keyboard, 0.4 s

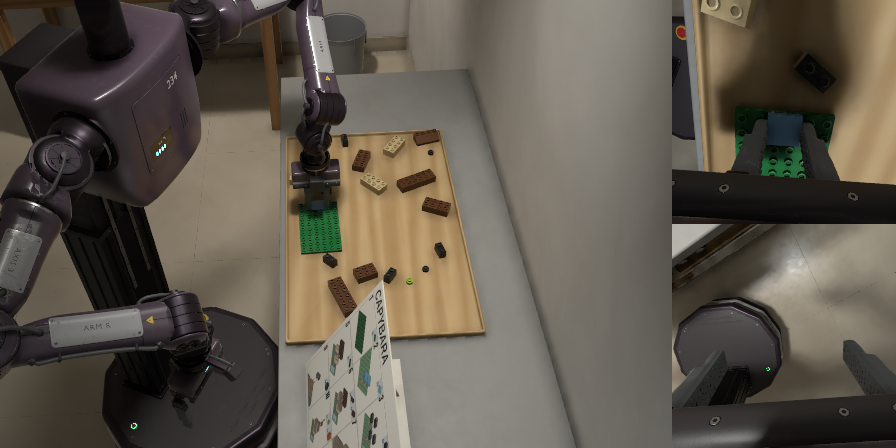R -279 1218 700, 0 100 0, -37 0 -93, 110. L -76 1258 1243, 0 100 0, 100 0 8, 31. Base. Camera 1286, -2 73 68, 100 3 0

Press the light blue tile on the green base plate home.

L> d1 r7 s1 x13
